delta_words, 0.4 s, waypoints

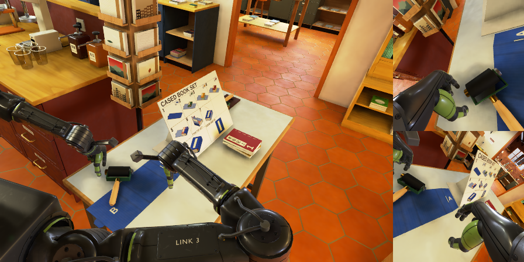R -38 637 571, 0 100 0, 2 0 100, 50, tips 15 14 124, 24 79 126, 6 80 126, -10 40 66, -22 40 59. L -321 738 691, 2 99 -17, 3 -17 -99, 31, tips 15 -15 124, 15 -79 125, 6 -44 74, -10 -41 66, -21 -40 59. Base. Camera 778, 4 61 79, 100 -7 0

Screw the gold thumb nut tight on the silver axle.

R right 0t500500500m500500500r500500500l500500500 L left 8 up 47 near 1 tipaway 2 cw 8 open 9t500506500i500495500m500500500r500500500l500500500 B500500500
